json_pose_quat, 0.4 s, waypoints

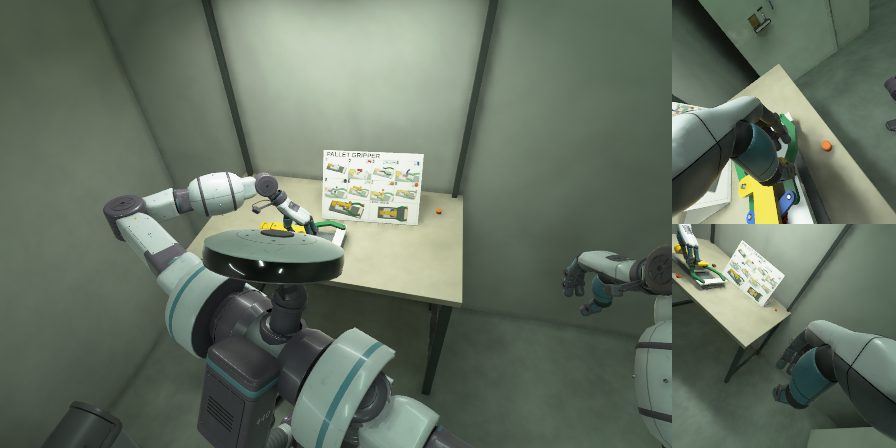R 527 -499 385, 0 0 -100, 81 59 0, 28, tips 22 33 153, 34 82 155, 9 82 154. L 551 369 101, 0 0 -100, -35 94 0, 32, tips 21 -31 153, 34 -85 155, 9 -82 153. Base. Camera -159 -376 1075, 58 46 -67, 58 -81 -6
{"right": {"position": [0.527, -0.499, 0.385], "rotation": [0.001, -0.454, -0.891, -0.002], "gripper": 0.028, "thumb": [0.022, 0.033, 0.153], "index": [0.034, 0.082, 0.155], "middle": [0.009, 0.082, 0.154]}, "left": {"position": [0.551, 0.369, 0.101], "rotation": [0.001, -0.180, 0.984, 0.002], "gripper": 0.032, "thumb": [0.021, -0.031, 0.153], "index": [0.034, -0.085, 0.155], "middle": [0.009, -0.082, 0.153]}, "base": [0.000, 0.000, 0.000]}

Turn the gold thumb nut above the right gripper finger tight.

{"right": {"position": [0.528, -0.499, 0.385], "gripper": 0.029}, "left": {"position": [0.578, 0.377, 0.101], "gripper": 0.023, "index": [0.034, -0.085, 0.154], "middle": [0.009, -0.085, 0.154]}}
